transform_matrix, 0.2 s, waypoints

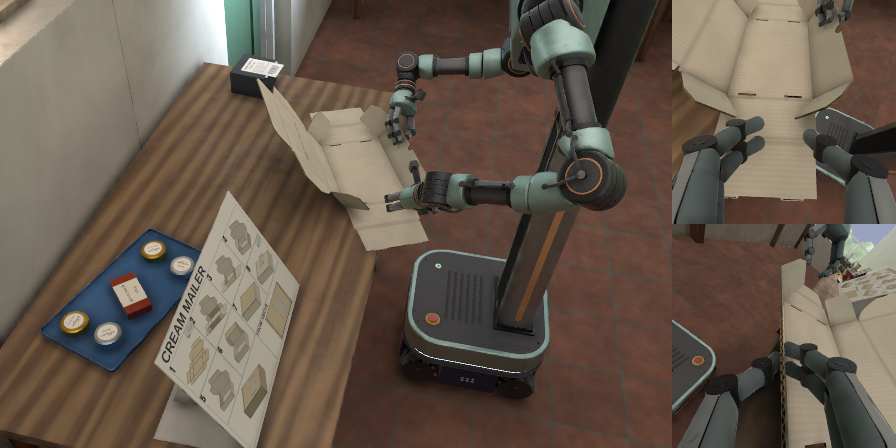R 338 -27 830, -6 89 -45, 72 36 60, 0, tips 0 -8 144, 12 6 146, -12 6 146. L 297 269 866, 30 -60 -74, -90 -44 0, 40, tips 0 29 145, 12 -29 147, -12 -28 147. Base. Camera 292 1480 1944, 10 -71 -70, -98 -19 5
right matrix: -0.692 0.720 -0.062 0.338 0.290 0.355 0.889 -0.027 0.662 0.597 -0.454 0.830; gripper: 0.000; thumb: 0.000 -0.008 0.144; index: 0.012 0.006 0.146; middle: -0.012 0.006 0.146
left matrix: 0.326 -0.898 0.296 0.297 -0.665 -0.441 -0.603 0.269 0.672 -0.001 -0.741 0.866; gripper: 0.040; thumb: 0.000 0.029 0.145; index: 0.012 -0.029 0.147; middle: -0.012 -0.028 0.147
base: 0.000 0.000 0.000

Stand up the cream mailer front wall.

right matrix: -0.674 0.735 -0.074 0.339 0.296 0.361 0.884 -0.026 0.677 0.574 -0.461 0.830; thumb: 0.000 0.015 0.130; index: 0.012 -0.015 0.135; middle: -0.012 -0.013 0.136
left index: 0.012 -0.028 0.147
